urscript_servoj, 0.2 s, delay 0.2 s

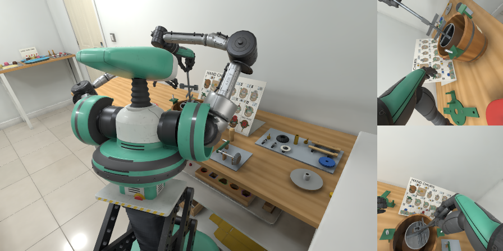R joints 153 23 -93 106 91 -108 120, 464 -36 384, 27 6 -96, 72 -67 16, 0, tips 15 41 123, 25 55 126, 6 48 123, -10 43 56, -22 42 51. L joints 109 53 -79 86 113 -66 -71, 626 172 224, 45 -3 -89, 7 100 0, 96, tips 15 26 115, 21 -119 116, 4 -120 117, -13 -120 113, -27 -114 95. Torso joints 152. Base. Camera -463 -381 669, 80 31 -52, 31 -95 -9
servoj([2.6733, 0.4079, -1.6229, 1.8507, 1.5847, -1.8924, 2.0948]) # right
rq_move(255) # right
set_thumb([0.015, 0.041, 0.123]) # right
set_index([0.025, 0.055, 0.126]) # right
set_middle([0.006, 0.048, 0.123]) # right
set_ring([-0.010, 0.043, 0.056]) # right
set_little([-0.022, 0.042, 0.051]) # right
servoj([1.8949, 0.9182, -1.3717, 1.5088, 1.9775, -1.1467, -1.2359]) # left
rq_move(0) # left
set_thumb([0.015, 0.026, 0.115]) # left
set_index([0.021, -0.119, 0.116]) # left
set_middle([0.004, -0.120, 0.117]) # left
set_ring([-0.013, -0.120, 0.113]) # left
set_little([-0.027, -0.114, 0.095]) # left
set_torso([0.152])
set_base([0.000, 0.000, 0.0000])

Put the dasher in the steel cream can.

servoj([2.6633, 0.4134, -1.6240, 1.8751, 1.5807, -1.8904, 2.1151]) # right
set_thumb([0.016, 0.048, 0.121]) # right
set_index([0.022, 0.049, 0.123]) # right
set_middle([0.006, 0.047, 0.122]) # right
servoj([1.8948, 0.9189, -1.3718, 1.5102, 1.9771, -1.1465, -1.2352]) # left
set_thumb([0.015, 0.027, 0.115]) # left
set_little([-0.028, -0.116, 0.093]) # left
set_base([0.000, 0.000, 0.0005])
